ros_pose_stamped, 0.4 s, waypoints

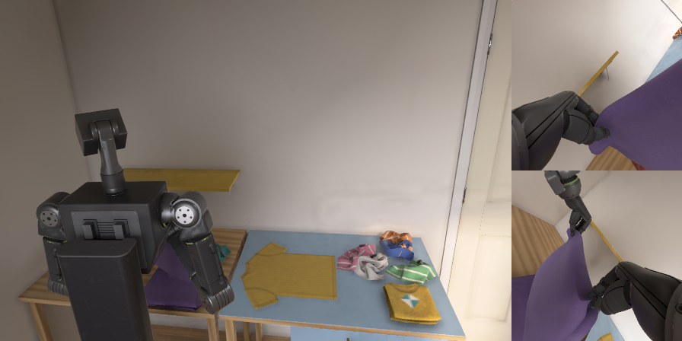R 381 -46 1101, 38 -1 -92, 88 31 36, 0, tips 8 36 104, 17 44 106, 4 50 105, -10 41 101, -23 40 92. L 525 139 1100, 47 -16 -87, -76 42 -49, 2, tips 17 -30 106, 16 -47 107, 2 -41 107, -10 -38 102, -24 -40 92. Base. Camera -921 -515 1906, 93 9 -36, 8 -100 -5
right_pose: {position: {x: 0.3806, y: -0.0460, z: 1.1014}, orientation: {x: 0.577, y: 0.793, z: 0.109, w: 0.161}}
right_gripper: {position: 0.0000}
right_thumb: {thumb_x: 0.0078, thumb_y: 0.0359, thumb_z: 0.1037}
right_index: {index_x: 0.0170, index_y: 0.0437, index_z: 0.1059}
right_middle: {middle_x: 0.0041, middle_y: 0.0498, middle_z: 0.1051}
right_ring: {ring_x: -0.0099, ring_y: 0.0407, ring_z: 0.1013}
right_little: {little_x: -0.0234, little_y: 0.0400, little_z: 0.0919}
left_pose: {position: {x: 0.5251, y: 0.1393, z: 1.1003}, orientation: {x: -0.500, y: 0.827, z: -0.198, w: 0.165}}
left_gripper: {position: 0.0019}
left_thumb: {thumb_x: 0.0169, thumb_y: -0.0295, thumb_z: 0.1058}
left_index: {index_x: 0.0163, index_y: -0.0470, index_z: 0.1065}
left_middle: {middle_x: 0.0022, middle_y: -0.0411, middle_z: 0.1068}
left_ring: {ring_x: -0.0103, ring_y: -0.0379, ring_z: 0.1023}
left_little: {little_x: -0.0236, little_y: -0.0395, little_z: 0.0919}
base: {forward: 0.0000, left: 0.0000, turn_left: 0.000}

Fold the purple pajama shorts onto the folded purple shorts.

right_pose: {position: {x: 0.3982, y: -0.0576, z: 1.1034}, orientation: {x: 0.559, y: 0.805, z: 0.116, w: 0.162}}
right_thumb: {thumb_x: 0.0139, thumb_y: 0.0510, thumb_z: 0.0979}
right_index: {index_x: 0.0167, index_y: 0.0310, index_z: 0.1009}
right_middle: {middle_x: 0.0037, middle_y: 0.0444, middle_z: 0.1026}
right_little: {little_x: -0.0233, little_y: 0.0400, little_z: 0.0919}
left_pose: {position: {x: 0.5325, y: 0.1363, z: 1.1014}, orientation: {x: -0.519, y: 0.814, z: -0.200, w: 0.170}}
left_gripper: {position: 0.0000}
left_thumb: {thumb_x: 0.0145, thumb_y: -0.0498, thumb_z: 0.0985}
left_index: {index_x: 0.0164, index_y: -0.0352, index_z: 0.1023}
left_middle: {middle_x: 0.0040, middle_y: -0.0333, middle_z: 0.1028}
left_ring: {ring_x: -0.0102, ring_y: -0.0377, ring_z: 0.1022}
left_little: {little_x: -0.0235, little_y: -0.0395, little_z: 0.0919}
base: {forward: 0.0000, left: 0.0001, turn_left: 0.000}
